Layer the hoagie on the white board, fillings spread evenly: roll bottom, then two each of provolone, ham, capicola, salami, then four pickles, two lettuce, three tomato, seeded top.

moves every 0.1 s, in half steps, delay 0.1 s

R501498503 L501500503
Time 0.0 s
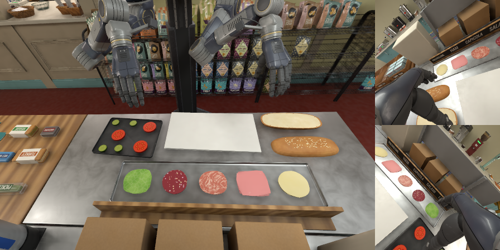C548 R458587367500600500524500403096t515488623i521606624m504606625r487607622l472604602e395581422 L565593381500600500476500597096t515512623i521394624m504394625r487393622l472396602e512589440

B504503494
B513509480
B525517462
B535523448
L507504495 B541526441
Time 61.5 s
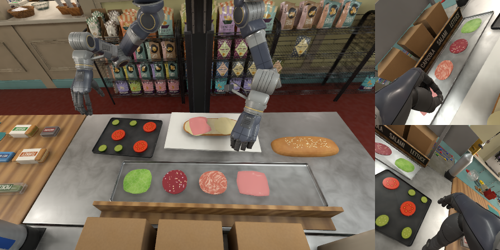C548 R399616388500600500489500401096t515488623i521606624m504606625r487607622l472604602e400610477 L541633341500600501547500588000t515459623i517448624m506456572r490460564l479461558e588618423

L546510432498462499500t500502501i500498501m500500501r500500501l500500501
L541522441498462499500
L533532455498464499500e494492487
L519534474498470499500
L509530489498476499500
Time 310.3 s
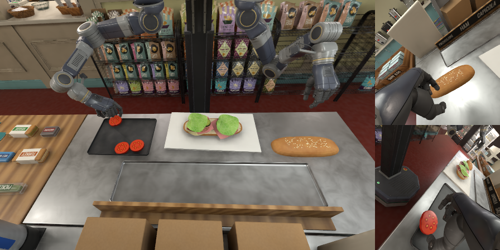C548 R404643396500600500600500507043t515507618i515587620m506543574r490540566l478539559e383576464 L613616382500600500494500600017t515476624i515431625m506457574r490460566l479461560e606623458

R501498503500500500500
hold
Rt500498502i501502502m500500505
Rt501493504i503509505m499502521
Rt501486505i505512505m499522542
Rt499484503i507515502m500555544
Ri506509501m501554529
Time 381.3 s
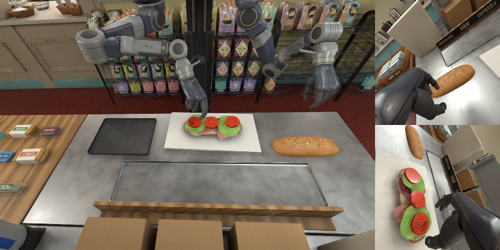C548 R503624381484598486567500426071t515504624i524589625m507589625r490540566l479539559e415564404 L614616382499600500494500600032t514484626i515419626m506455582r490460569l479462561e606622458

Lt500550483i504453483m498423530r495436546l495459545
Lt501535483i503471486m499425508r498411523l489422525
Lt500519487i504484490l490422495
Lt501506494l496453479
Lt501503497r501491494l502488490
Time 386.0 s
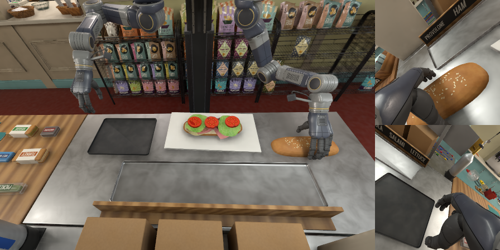C548 R399616388500600500489500401071t515504624i524589625m507589625r490540566l479539559e386560490 L614650357500600500503500600096t515519619i521388621m504387622r487387618l472390598e599626453

hold
L502498501
Lt500496502i500505502m500504502r500504502l500508505
Lt500489505i500512505m500512504r500511504l500514508
Lm500512503r500511504l500512507
Lt500490503i500509503m500510502r500509502l500505503
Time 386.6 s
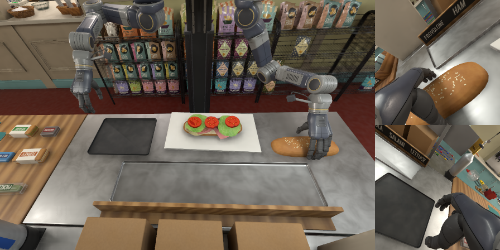C548 R399616388500600500489500401071t515504624i524589625m507589625r490540566l479539559e386560490 L613651357500600500503500600096t515515621i521393623m504392624r487391620l472397603e598626453

Lt500491501i500507501m500511500r500512500l500502501
Lm500505500r500510500l500502501
Lt500495500i500504500m500505500r500505500l500503501
Lt500495500i500504500m500504500r500502500
Li500504500
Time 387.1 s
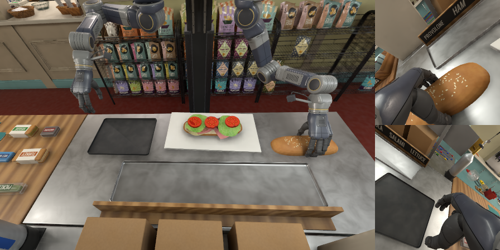C548 R399616388500600500489500401071t515504624i524589625m507589625r490540566l479539559e386560490 L613651357500600500503500600084t515503624i521404626m504404625r487406622l472404607e598626453

Lt500495501i500501500m500501500r500504500l500503501
Lt500490501i500503500m500503500r500505500l501504502
Lt500486501i500506501m500504500
hold
L501492503t500491500i500505500m500503500r500503500l500502501
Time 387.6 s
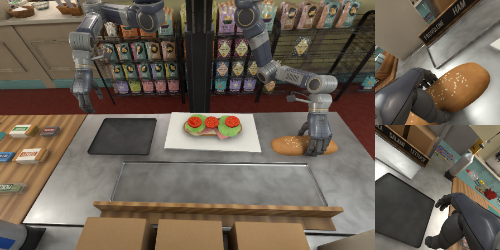C548 R399616388500600500489500401071t515504624i524589625m507589625r490540566l479539559e386560490 L613651357500600500503500600069t516493625i521409626m504409625r487410621l473409609e598626453

L501482503t500496500i500502500r500503500l500503501
L502468501t499499500m500502500r500504500
L500456500i500501500m500502500r500504500l500503500
L499440502t499501500i500501500
L501430503t500501499i500500499m500501500e532474484
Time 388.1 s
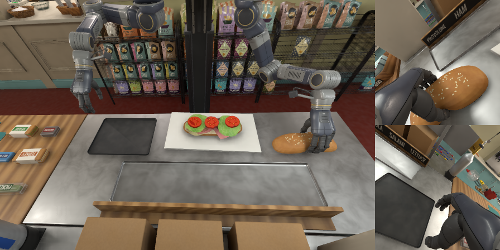C548 R399616388500600500489500401071t515504624i524589625m507589625r490540566l479539559e386560490 L613645357500600500503500600066t515492625i521411626m504411625r487413621l473413610e600625452

L501432503
L501442503
L499464502m500501500r500502500l500501500
Lr500503500
Ll500501500
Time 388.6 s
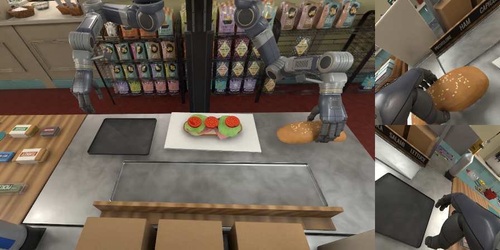C548 R399616388500600500489500401071t515504624i524589625m507589625r490540566l479539559e386560490 L613629357500600500503500600070t516495624i521410625m504411625r487414621l473414609e607619448

hold
Lm500501500
hold
L499488502
L494464503
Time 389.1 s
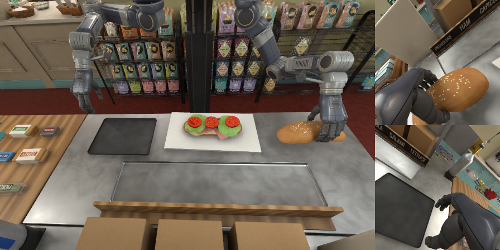C548 R399616388500600500489500401071t515504624i524589625m507589625r490540566l479539559e386560491 L613629357500600500503500600069t516495624i521410625m504412625r487416622l473415609e607619448

L477446508
L450444515
L426454520
L410472524e492504491
L402488526501500503500e485510494
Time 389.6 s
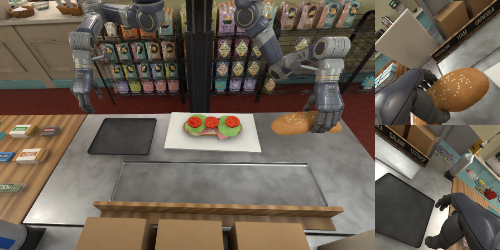C548 R399616388500600500489500401071t515504624i524589625m507589625r490540566l479539559e386560491 L601617360500600500503500600069t516495624i521410625m504412625r487416622l473415609e608617444

L399496527
L400498525
L400500525
L401500528
L401500528e478502474
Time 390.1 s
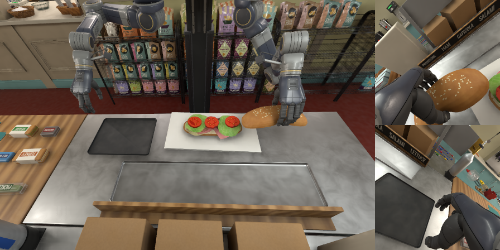C548 R399616388500600500489500401071t515504624i524589625m507589625r490540566l479539559e386560490 L576616366500600500503500600069t516495624i521410625m504412625r487416622l473415609e602620441

L400498525
L400498525
L401500528
L402498526
L402500526e461488447
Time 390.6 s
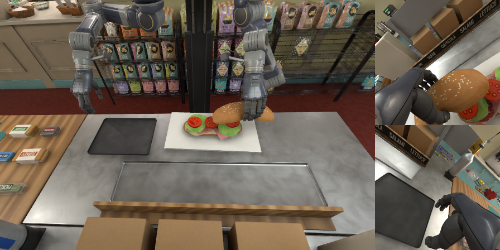C548 R399617388500600500489500401071t515504624i524589625m507589625r490540566l479539559e386560490 L548616373500600500503500600069t516495624i521410625m504412625r487416622l473415609e594620431

L402506526e456488452
R503498502 L413524523e453502473
L436554519e471520511
L460572514e490532538
L482568508
